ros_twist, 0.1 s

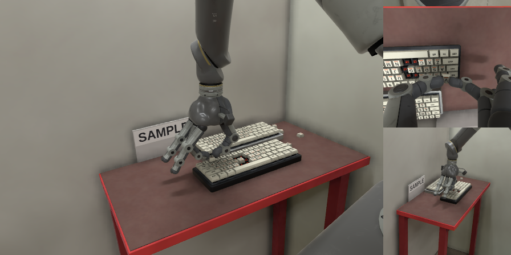R 590 -135 61, 2 6 -100, 29 96 6, 9, tips 0 -19 158, 30 111 167, 0 13 160, -30 117 164. Camera 44 319 443, 75 -55 -38, -61 -79 -8

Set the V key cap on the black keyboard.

twist: {linear: {x: -0.114, y: -0.157, z: -0.006}, angular: {x: 0.01, y: -0.03, z: 0.15}}
gripper: {position: 0.005}
thumb: {thumb_x: 0.000, thumb_y: 0.000, thumb_z: 0.000}
index: {index_x: 0.000, index_y: 0.000, index_z: 0.000}
middle: {middle_x: 0.000, middle_y: 0.000, middle_z: 0.000}
ring: {ring_x: 0.000, ring_y: 0.000, ring_z: 0.000}
